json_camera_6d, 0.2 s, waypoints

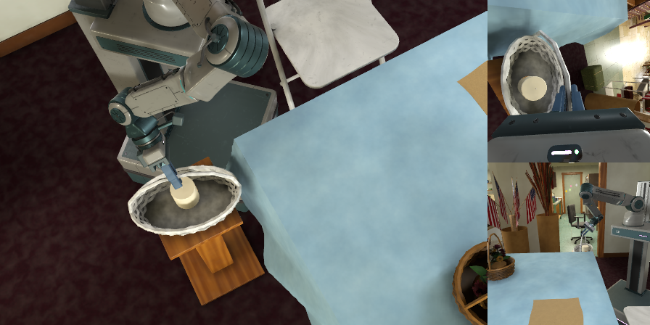R -164 47 1402, 44 78 43, 12 43 -90, 9. Camera 1390, -9 -39 -92
{"arm": {"position": [-0.164, 0.047, 1.402], "rotation": [0.888, -0.449, -0.099, 0.117, 0.428, -0.896], "gripper": 0.009}}

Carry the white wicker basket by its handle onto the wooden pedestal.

{"arm": {"position": [-0.164, 0.047, 1.401], "rotation": [0.888, -0.450, -0.097, 0.118, 0.427, -0.897], "gripper": 0.000}}
